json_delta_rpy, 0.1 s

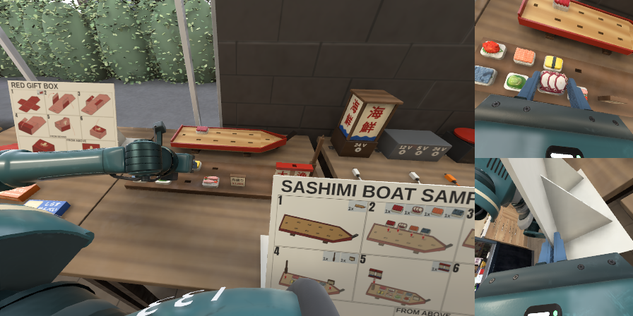R 337 -363 907, -46 77 -44, 83 21 -51, 3. L 435 322 854, 69 18 -71, 25 -97 1, 53. Base. Head 20 40. Camera 109 29 1217, 73 26 -64, 34 -94 0

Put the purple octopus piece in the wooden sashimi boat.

{"right": {"grip": 0.00}, "left": {"position": {"x": 13.3, "y": -0.1, "z": 7.2}, "grip": 0.36}}
